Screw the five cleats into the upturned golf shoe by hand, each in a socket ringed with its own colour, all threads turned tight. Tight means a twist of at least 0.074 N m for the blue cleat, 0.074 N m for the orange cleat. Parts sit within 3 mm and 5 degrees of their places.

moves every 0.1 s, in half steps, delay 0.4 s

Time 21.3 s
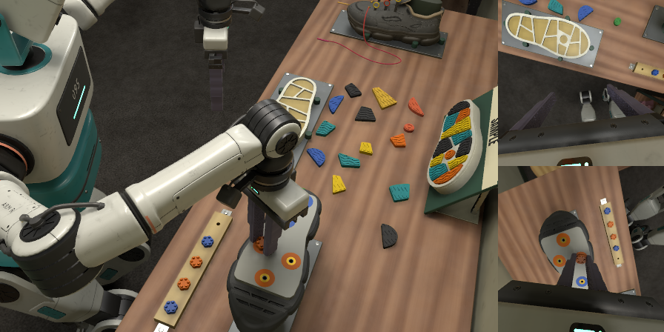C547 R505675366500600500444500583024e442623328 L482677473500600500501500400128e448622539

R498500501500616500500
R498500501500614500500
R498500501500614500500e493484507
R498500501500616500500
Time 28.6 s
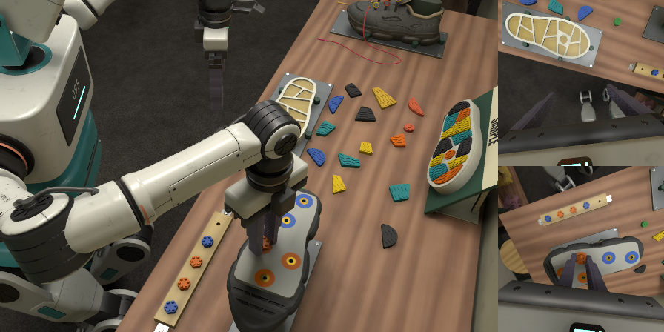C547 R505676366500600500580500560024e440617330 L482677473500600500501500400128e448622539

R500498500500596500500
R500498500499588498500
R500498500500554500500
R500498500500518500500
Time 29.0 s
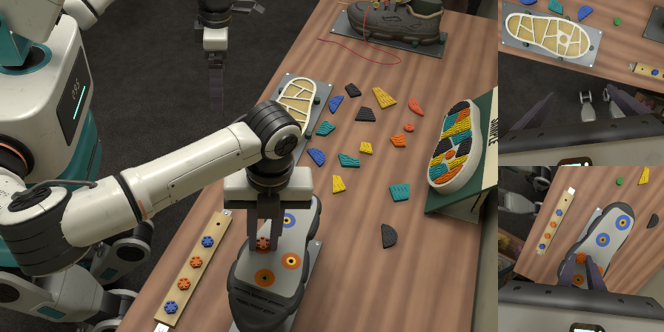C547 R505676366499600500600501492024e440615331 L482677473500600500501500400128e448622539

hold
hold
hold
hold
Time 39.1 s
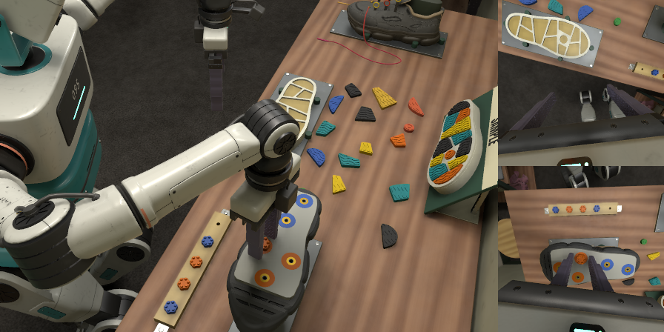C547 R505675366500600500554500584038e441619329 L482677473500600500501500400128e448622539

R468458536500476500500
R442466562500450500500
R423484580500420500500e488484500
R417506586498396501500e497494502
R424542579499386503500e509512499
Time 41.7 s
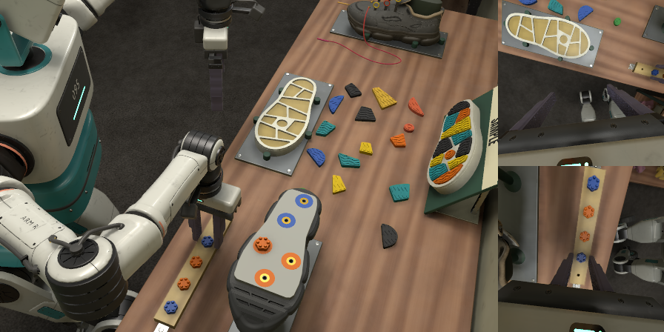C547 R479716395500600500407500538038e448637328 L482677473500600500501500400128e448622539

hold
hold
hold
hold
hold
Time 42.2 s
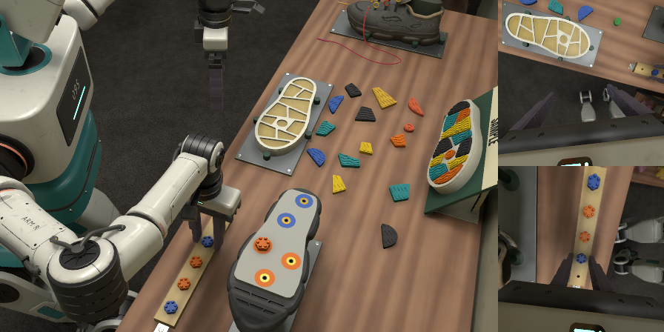C547 R479717395500600500407500538038e448637328 L482677473500600500501500400128e448622539

hold
R500482500
R500458500500496500500
R500430500500480500500
R500408500500458500500e488462503
R502394499500432500500e487458506
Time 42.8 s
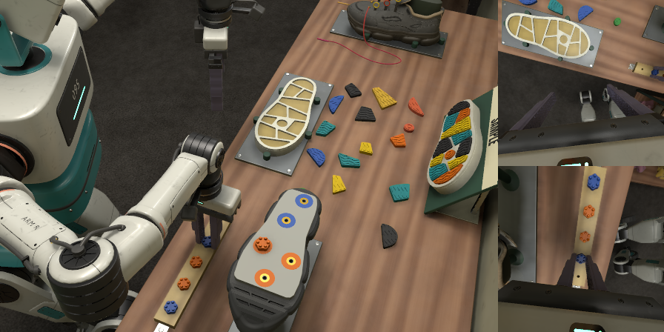C547 R479716395499600500407500538024e448637328 L482677473500600500501500400128e448622539

R503386498500412500500
R515386493498404501500
R530392488497402499500
R554406481499400498500
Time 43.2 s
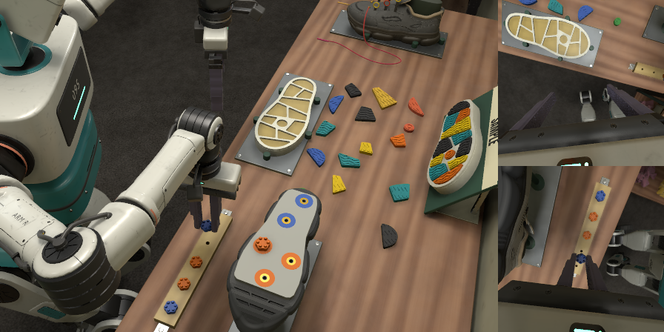C547 R479699395500600500401500515024e446632327 L482677473500600500501500400128e448622539

R576426470500402500500e518488529
R590458463498406501500e522496531
R598484461497408499500
R598504461498408497500
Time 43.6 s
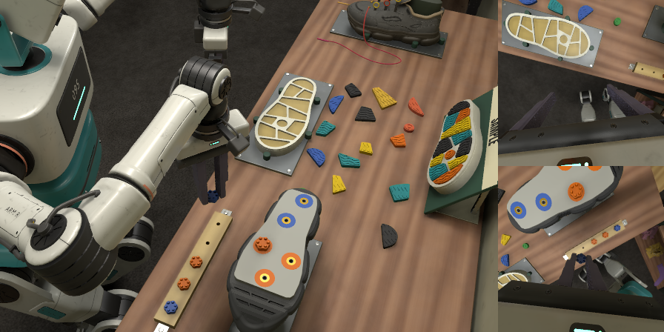C547 R484674393500600500416501445024e445625330 L482677473500600500501500400128e448622539

R594514461498408497500
R571522470498420497500
R543532483498438497500
R521528492498464497500
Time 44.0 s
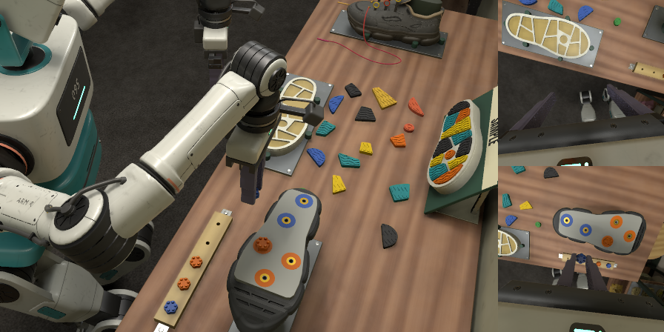C547 R503666385499600501474500404024e450625337 L482677473500600500501500400128e448622539

R507514496499486498500
hold
R500500500
hold
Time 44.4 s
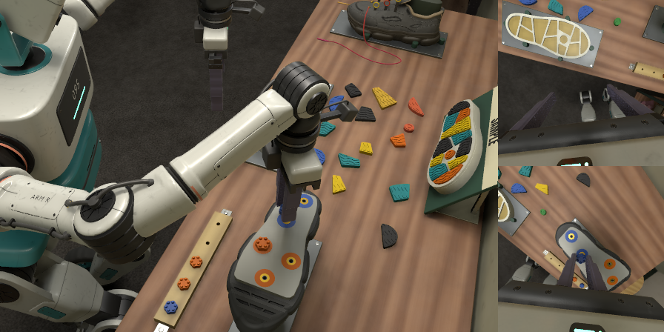C547 R516671380500600500527500404024e456628343 L482677473500600500501500400128e448622539

R500502500
R503508501
R502510499
R500510500501500502500
R500510500
R500510500
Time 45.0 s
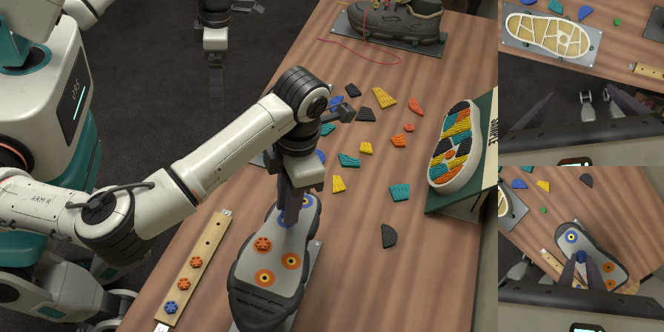C547 R516671380500600500530500405024e456629342 L482677473500600500501500400128e448622539

R500512500
R500500500
hold
hold
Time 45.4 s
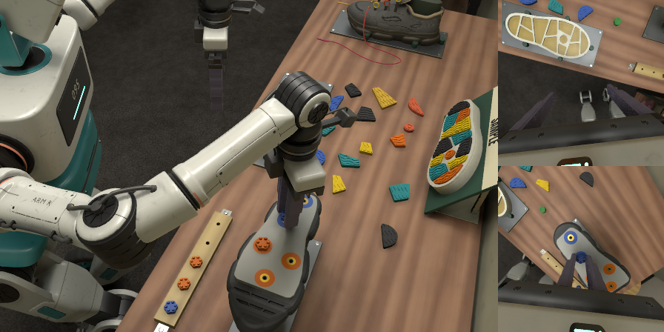C547 R516674380500600500530500405024e456630342 L482677473500600500501500400128e448622539

hold
hold
hold
R500504500500524500500
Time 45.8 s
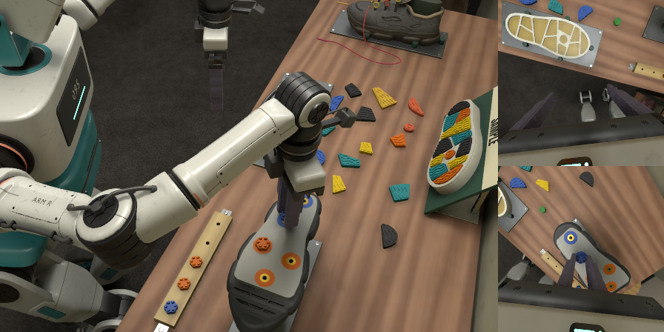C547 R516674380500600500530501405024e456630342 L482677473500600500501500400128e448622539

R500506500500548500500
R502506499498562501500
R502506499498570501500e494484501
R503504501500574500500
R503502501499568498500
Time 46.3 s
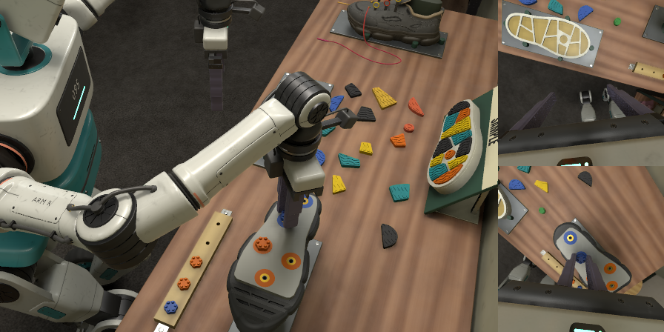C547 R516674380500600500523500403024e456630342 L482677473500600500501500400128e448622539

R503502501499542498500
hold
hold
hold
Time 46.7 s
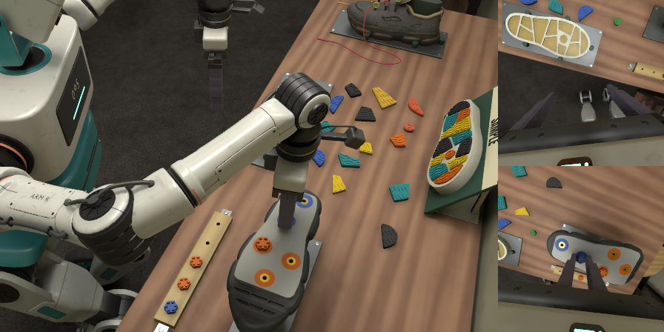C547 R516674380499600500473500404024e455628342 L482677473500600500501500400128e448622539

R502502499500520500500
R502504499500544500500
R501504502500574500500e494490499
R501504502499600498500
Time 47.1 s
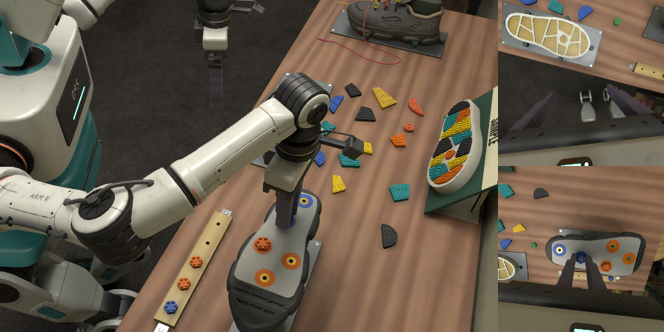C547 R516674380499600500455500410024e455628342 L482677473500600500501500400128e448622539

R501504502500612500500
R502504499500614500500
R502504499500614500500
R500504500500614500500
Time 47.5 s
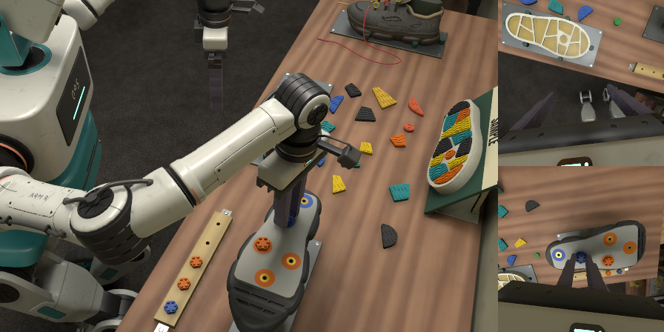C547 R516674380499600500436500423024e455627342 L482677473500600500501500400128e448622539

R500504500500614500500e497488502
R500504500498614501500
R500504500498614501500
R500504500500614500500
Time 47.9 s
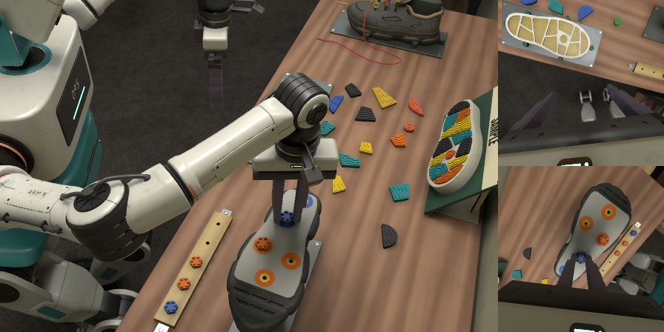C547 R516674380500600500400500508024e454625342 L482677473500600500501500400128e448622539

R500504500500614500500
R500504500500614500500e496486505
R500504500500614500500
R500504500500614500500
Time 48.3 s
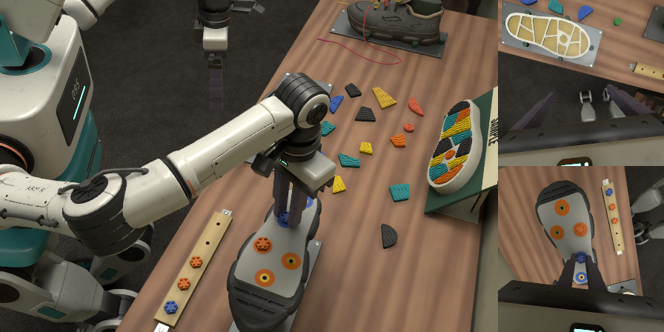C547 R516674380500600500433500574024e453623343 L482677473500600500501500400128e448622539

R500504500500614500500
R500504500500616500500
R500504500500616500500e497484507
R501502502500614500500
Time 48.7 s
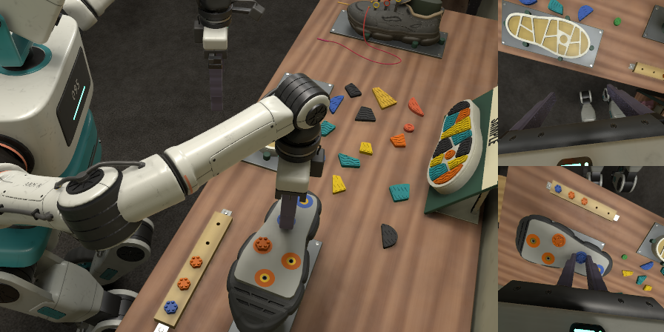C547 R516675380500600500524500597024e452621343 L482677473500600500501500400128e448622539

R501502502500614500500
R501502502500612500500
R501502502500610500500
R501502502500602500511e494482509
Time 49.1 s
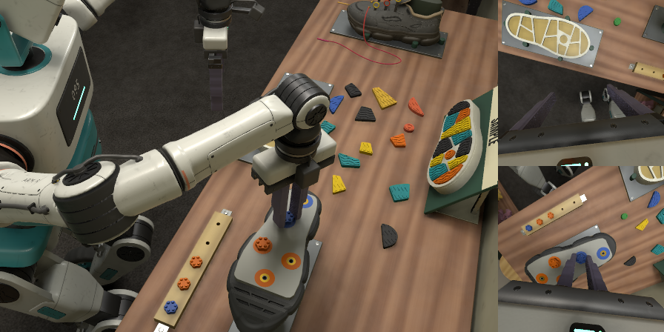C547 R516675380500600500590500544024e451618344 L482677473500600500501500400128e448622539

R501502502500566500500
R501502502500526500500
R501502502500504500500
R500500500500488500500
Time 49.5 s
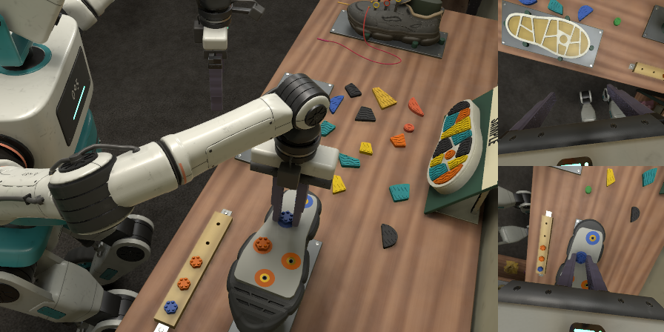C547 R516675380500600500592500460024e450615345 L482677473500600500501500400128e448622539

R500498500500448500500
R500500500500408500500
R499500498500390500500
R499500498500386500500
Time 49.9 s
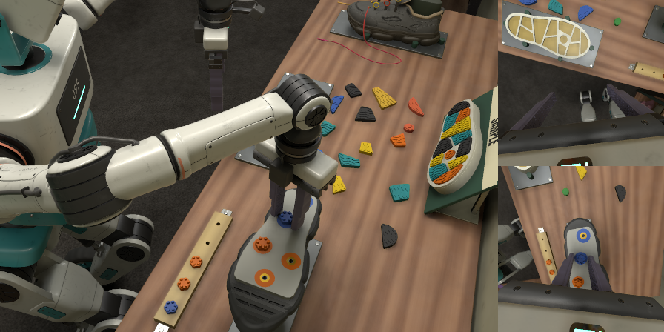C547 R516675380500600500576500435035e450614346 L482677473500600500501500400128e448622539

R500500500500384500500
R501500502500382500500
R500500500500384500500
R500500500500384500500e502508496
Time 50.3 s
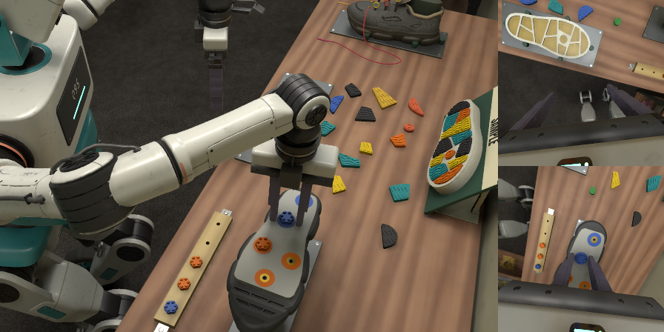C547 R516675380500600500599500488035e450616345 L482677473500600500501500400128e448622539

R500500500502384499500
R500500500501384502500
R502500499500382500500
R501500502500382500500
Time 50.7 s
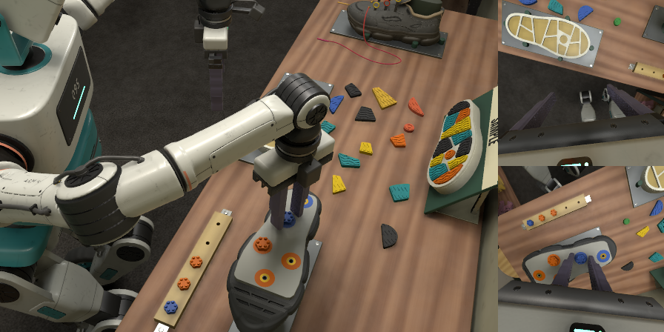C547 R516675380500600500579501561035e452620344 L482677473500600500501500400128e448622539

R500500500500384500500
R500500500500384500500e499504498
R499500498500384500500
R500498500500384500500
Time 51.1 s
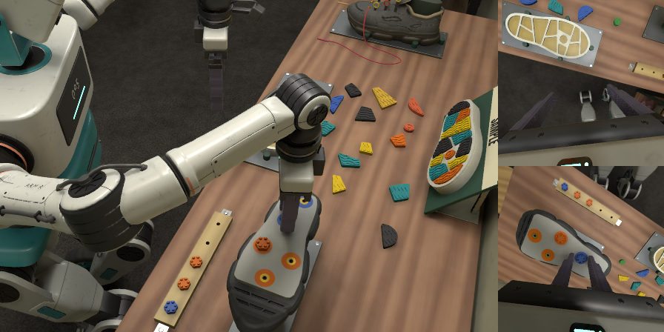C547 R516675380500600500491500600035e453622343 L482677473500600500501500400128e448622539

R500500500501384502500
R500502500501384502500
R500500500500382500500
R500500500500382500500
